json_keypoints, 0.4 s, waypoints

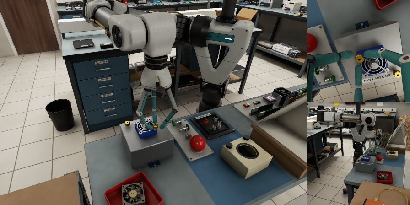R 519 -57 127, 0 0 -100, 13 -99 0, 26, tips 0 -20 200, 16 9 199, -17 9 200. Camera 924 178 531, -71 -42 -56, -51 86 0
{"arm": {"points": [519.1, -57.1, 247.0, 516.4, -34.4, 127.0, 522.1, -79.9, 127.1], "thumb": [0.0, -19.7, 199.8], "index": [16.4, 9.2, 199.1], "middle": [-17.1, 9.3, 199.9]}}

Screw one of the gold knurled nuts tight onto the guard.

{"arm": {"points": [520.1, -58.4, 246.8, 499.0, -48.4, 126.8, 540.7, -67.8, 126.7], "thumb": [0.0, -20.0, 199.8], "index": [16.5, 9.1, 199.0], "middle": [-17.2, 9.3, 199.9]}}
